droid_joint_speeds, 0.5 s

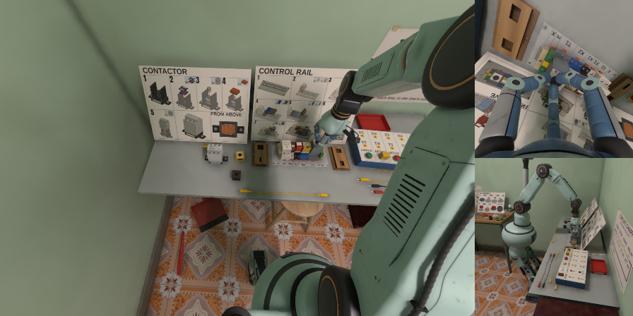R joints 11 26 105 2 42 -103, 465 -94 98, 0 0 -100, 0 100 0, 11, tips 0 -14 146, 12 6 144, -12 6 145. Torso joints 288. Base. Camera 37 214 673, 51 2 -86, 4 -100 0

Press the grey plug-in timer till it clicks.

[0.00, 0.02, 0.00, 0.00, -0.02, 0.00, 0.95, 0.000, 0.000, 0.000, 0.000, 0.000, 0.000, 0.000, 0.000, 0.000, -0.001, 0.000, 0.000, 0.000]
